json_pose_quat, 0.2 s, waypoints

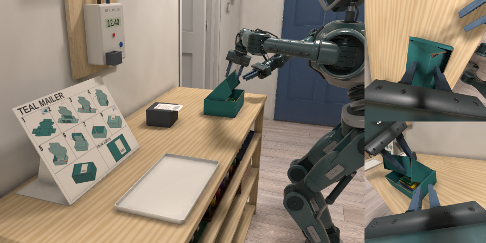R 469 -185 127, 69 63 -35, 68 -73 3, 16. L 517 -66 155, 28 0 -96, -96 -1 -28, 44. Base. Camera 146 1687 556, 32 -88 -34, -94 -34 0
{"right": {"position": [0.469, -0.185, 0.127], "rotation": [0.199, -0.760, -0.311, -0.536], "gripper": 0.016}, "left": {"position": [0.517, -0.066, 0.155], "rotation": [0.100, -0.704, 0.696, -0.101], "gripper": 0.044}, "base": [0.000, 0.000, 0.000]}

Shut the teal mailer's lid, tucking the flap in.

{"right": {"position": [0.471, -0.191, 0.130], "rotation": [0.188, -0.767, -0.341, -0.509]}, "left": {"position": [0.515, -0.066, 0.150], "rotation": [0.103, -0.702, 0.697, -0.108], "gripper": 0.042}}
